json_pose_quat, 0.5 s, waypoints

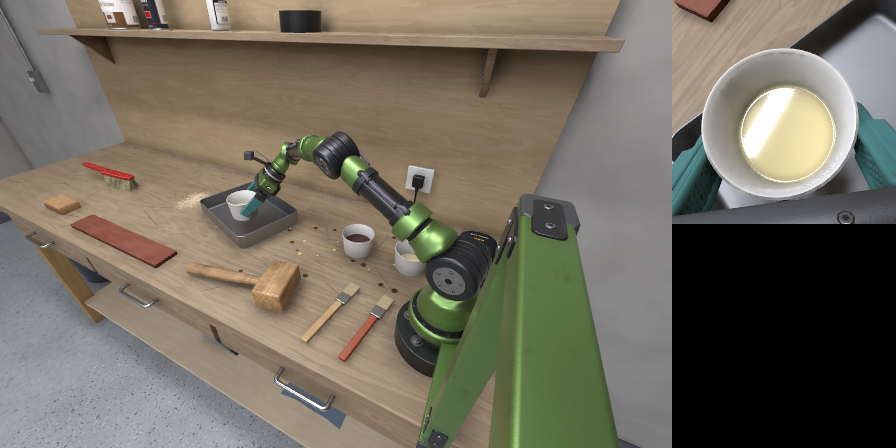R 633 -147 90, 54 45 -71, 64 -77 0, 91. Camera 20 422 564, 38 -73 -57, -89 -46 0
{"arm": {"position": [0.633, -0.147, 0.090], "rotation": [0.130, -0.868, -0.316, -0.359], "gripper": 0.091}}

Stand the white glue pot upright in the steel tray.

{"arm": {"position": [0.633, -0.147, 0.045], "gripper": 0.088}}
